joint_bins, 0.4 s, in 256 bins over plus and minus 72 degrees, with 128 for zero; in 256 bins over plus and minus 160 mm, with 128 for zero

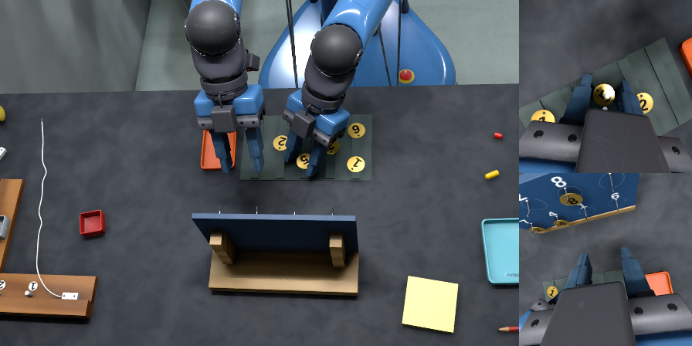R joints -3 22 93 1 -82 10, 673 -184 973, 53 4 -84, -9 -99 -11, 42. L joints -28 27 66 7 -63 -14, 626 -98 869, 39 -33 -86, -64 -77 0, 38. Torso joints 722. Camera 1127 -4 1883, -43 -15 -89, -1 99 -16

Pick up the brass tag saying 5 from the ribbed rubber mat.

129 128 128 130 127 130 114 128 128 129 128 126 128 56 128
